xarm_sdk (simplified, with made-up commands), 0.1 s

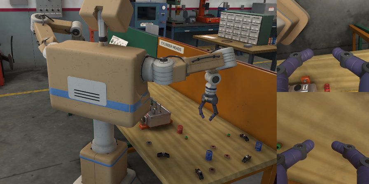R 409 -422 97, 0 1 -100, 29 96 1, 27, tips 0 -22 146, 0 21 147. L 327 376 230, 0 0 -100, 71 70 0, 30, tips 0 23 146, 0 -23 147. Base. Camera -929 -598 750, 85 38 -37, 42 -91 3
right.set_servo_cartesian([408.5, -422.5, 97.1, 179.6, -0.3, 163.0])
right.set_gripper_position(181)
right.move_thumb(0.0, -21.9, 146.0)
right.move_index(0.0, 21.4, 146.5)
left.set_servo_cartesian([326.7, 375.9, 230.3, -179.8, 0.0, 134.8])
left.set_gripper_position(199)
left.move_thumb(0.0, 23.4, 145.9)
left.move_index(0.0, -22.8, 146.7)
base.move(0.0, 0.0, 0.0)

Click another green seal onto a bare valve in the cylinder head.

right.set_servo_cartesian([412.8, -471.5, 77.8, 179.9, -0.1, 165.5])
right.set_gripper_position(182)
right.move_thumb(0.0, -21.7, 146.0)
right.move_index(0.0, 21.6, 146.5)
left.set_servo_cartesian([326.9, 375.9, 230.6, -179.7, 0.0, 134.8])
left.set_gripper_position(202)
left.move_index(0.0, -23.0, 146.8)
base.move(-0.1, -0.2, 0.0)
